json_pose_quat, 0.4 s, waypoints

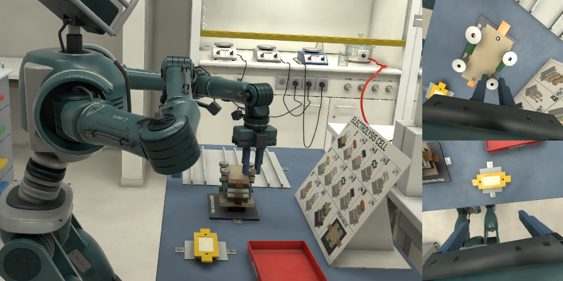R 255 -201 217, -1 0 -100, 0 -100 0, 110. L 489 0 126, -1 1 -100, 98 20 -1, 24. Base. Camera 128 -1344 619, 17 94 -29, 99 -16 5
{"right": {"position": [0.255, -0.201, 0.217], "rotation": [0.002, 1.000, 0.000, -0.004], "gripper": 0.110}, "left": {"position": [0.489, 0.000, 0.126], "rotation": [0.010, -0.634, -0.773, 0.000], "gripper": 0.024}, "base": [0.000, 0.000, 0.000]}

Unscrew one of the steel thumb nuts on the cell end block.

{"right": {"position": [0.256, -0.202, 0.216], "rotation": [0.000, 1.000, 0.000, 0.000]}, "left": {"position": [0.493, -0.006, 0.126], "rotation": [0.003, -0.222, -0.975, 0.002], "gripper": 0.000}}
